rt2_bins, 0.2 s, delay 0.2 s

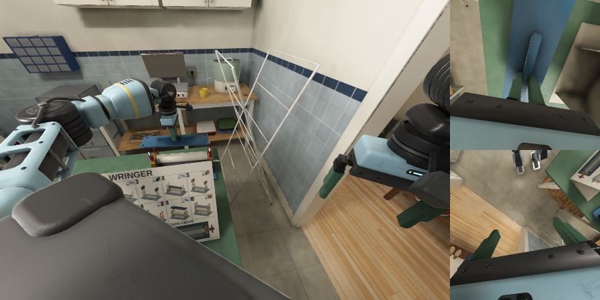R 347 -116 1193, 0 0 -100, 0 100 0, 110. L 510 505 1041, -1 1 -100, -84 -54 0, 14. Base. Head 27 40. Camera 107 39 1440, 68 35 -64, 45 -89 0

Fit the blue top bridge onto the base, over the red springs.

0 128 128 128 128 128 128 0 129 127 128 128 128 128 239 128 128 128 128 128
